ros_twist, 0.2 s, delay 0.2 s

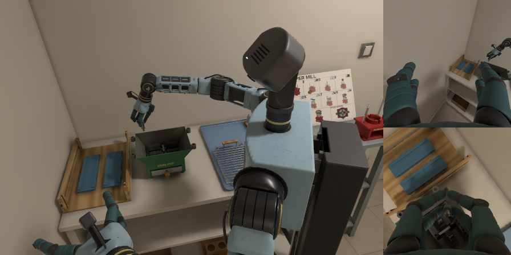R 675 -326 241, 39 -3 -92, -9 -100 -1, 2, tips 19 -10 129, 19 8 129, -19 15 131, -19 -15 131. L 368 393 490, 88 -43 -21, -43 -90 6, 112, tips 19 66 131, 19 -66 131, -19 -66 131, -19 66 131. Base. Camera 52 622 897, 30 -79 -54, -95 -32 -6

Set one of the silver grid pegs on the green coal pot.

right_twist: {linear: {x: 0.017, y: 0.017, z: -0.034}, angular: {x: -0.01, y: -0.02, z: 0.03}}
right_gripper: {position: 0.001}
right_thumb: {thumb_x: 0.000, thumb_y: 0.000, thumb_z: 0.000}
right_index: {index_x: 0.000, index_y: 0.000, index_z: 0.000}
right_middle: {middle_x: 0.000, middle_y: 0.000, middle_z: 0.000}
right_ring: {ring_x: 0.000, ring_y: 0.000, ring_z: 0.000}
left_twist: {linear: {x: 0.000, y: 0.000, z: 0.000}, angular: {x: 0.00, y: 0.00, z: 0.00}}
left_gripper: {position: 0.112}
left_thumb: {thumb_x: 0.000, thumb_y: 0.000, thumb_z: 0.000}
left_index: {index_x: 0.000, index_y: 0.000, index_z: 0.000}
left_middle: {middle_x: 0.000, middle_y: 0.000, middle_z: 0.000}
left_ring: {ring_x: 0.000, ring_y: 0.000, ring_z: 0.000}
cmd_vel: {linear: {x: 0.000, y: 0.000}, angular: {z: 0.00}}
